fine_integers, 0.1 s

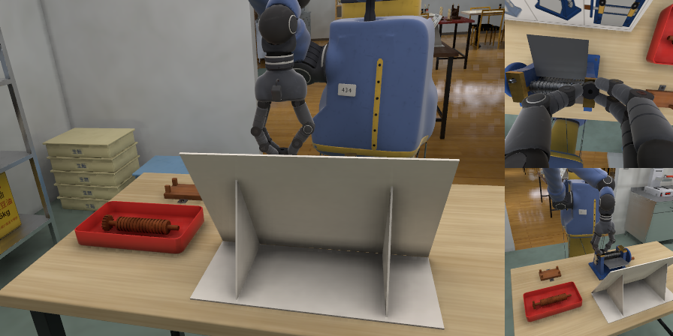R 770 -38 174, 1 1 -100, 23 -97 0, 18, tips 0 -21 175, 15 19 177, -15 20 177. Camera 1589 311 492, -82 -43 -38, -44 89 -7
77035,-3825,17435,-31161,-3607,-141,1846,0,-2111,17548,1517,1934,17684,-1517,2036,17732

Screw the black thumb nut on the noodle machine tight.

77080,-3863,17495,-31186,3498,-135,346,0,-11,16648,1517,434,17184,-1517,446,17132
